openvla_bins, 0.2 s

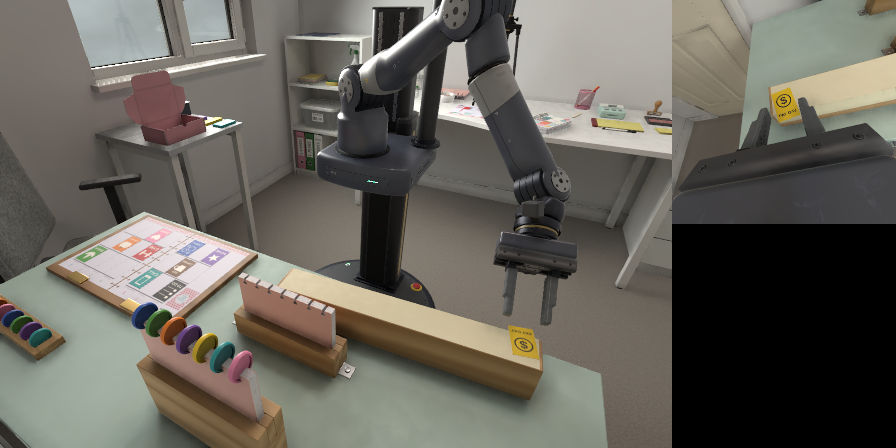R 294 136 551, -30 89 -34, -93 -19 32, 42. Base. Camera 1293, -1 -85 -53

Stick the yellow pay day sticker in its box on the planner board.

128 131 130 128 123 126 98 128 128 128
